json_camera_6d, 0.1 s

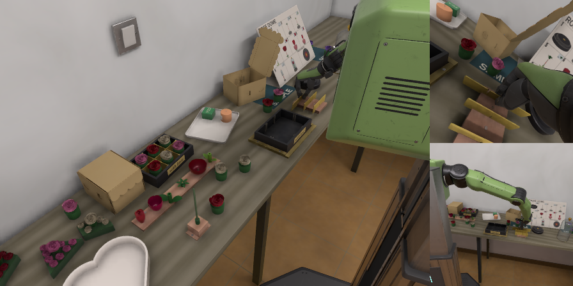R 363 -198 1307, 0 75 66, -78 -41 47, 0, tips 15 39 125, 24 52 126, 6 53 125, -10 40 65. Base. Camera 723, -4 -77 -63
{"arm": {"position": [0.363, -0.198, 1.307], "rotation": [-0.620, 0.515, -0.592, -0.785, -0.409, 0.466], "gripper": 0.000, "thumb": [0.015, 0.039, 0.125], "index": [0.024, 0.052, 0.126], "middle": [0.006, 0.053, 0.125], "ring": [-0.010, 0.040, 0.065]}, "base": [0.000, 0.000, 0.000]}

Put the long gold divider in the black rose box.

{"arm": {"position": [0.363, -0.198, 1.307], "rotation": [-0.619, 0.515, -0.593, -0.786, -0.408, 0.465], "gripper": 0.000, "thumb": [0.016, 0.050, 0.121], "index": [0.022, 0.044, 0.123], "middle": [0.006, 0.049, 0.123], "ring": [-0.010, 0.040, 0.062]}, "base": [0.000, 0.000, 0.000]}
